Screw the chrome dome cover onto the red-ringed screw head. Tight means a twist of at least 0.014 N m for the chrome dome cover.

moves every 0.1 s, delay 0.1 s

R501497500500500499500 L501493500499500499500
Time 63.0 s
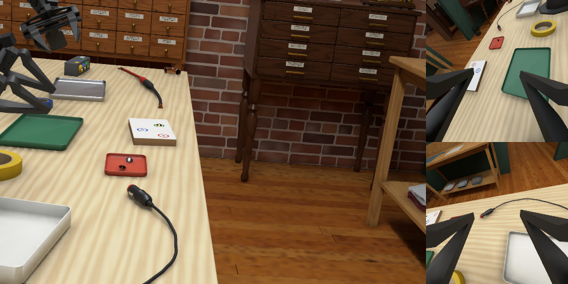C517 R447563462581554523517516403066 L415565608547550428413538469066

R502496502495496497500
R502495504487491495500
R504495508473482492500 L501493499
R505497512460472489500 L501493499499500498500
R507498515452466489500
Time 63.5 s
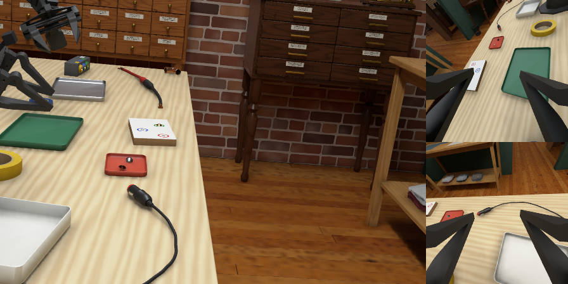C517 R447563463580555523532492406066 L415565608547551428413538469066

R506500517450464489500
R506501518453466491500
R506501518457468492500
R506501518461470493500
R507501517464471494500
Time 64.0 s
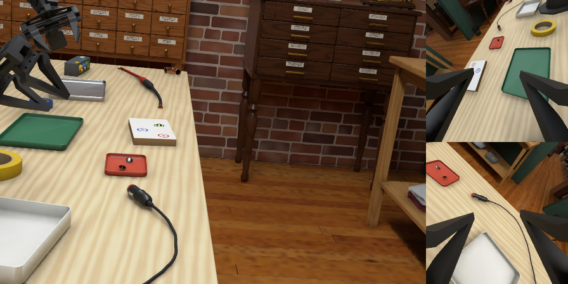C517 R448565469576560522563439452066 L415565608547551428413538469066

R507501518467473495500
R507500518470475496500
R507499519473477497500
R506499518475477497500
R506499518476478498500
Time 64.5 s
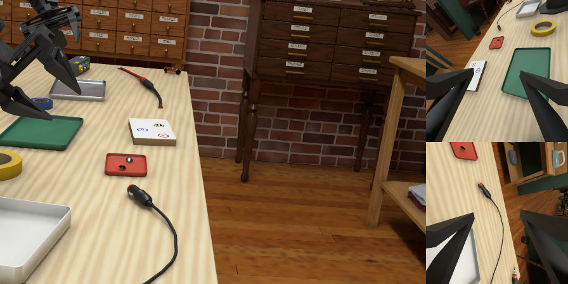C517 R450567475571566522567426504066 L415565608547551428413538469066

R507499518477479498500
R507500518479480499500
R507500519480480499500
R507501519481480499500
R508501519482481499500
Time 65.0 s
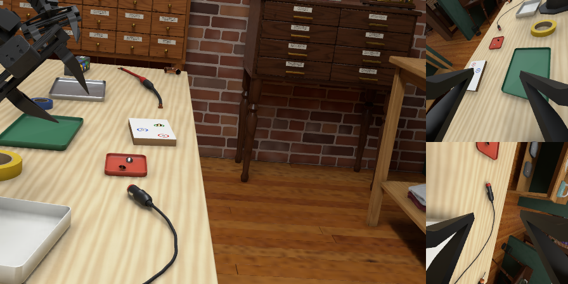C517 R452569482566572520560433544066 L415565608547551428413538469066

R508501519483481500500
R507500518484481500500
R506500518485482500500
R506501519486482500500
R507501520486482501500
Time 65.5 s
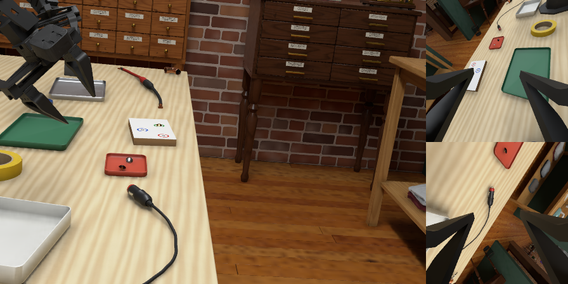C517 R454571488560577519545447572066 L415565608547551428413538469066

R507501520486482501500
R506501520487482501500
R505501520488483501500
R505500519488483502500
R504500519488483502500
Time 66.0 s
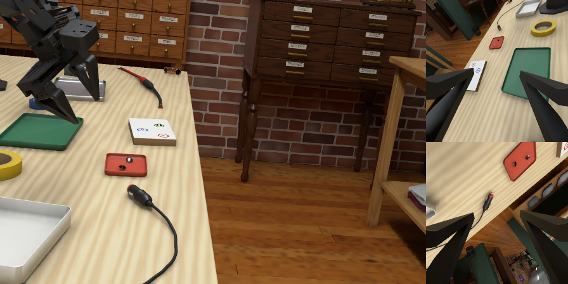C517 R456573494554583518526463589066 L415565608547551428413538469066

R504500518488482502500
R504501519489482502500
R505501519490482502500
R506501519490482502500
R506500518491482502500
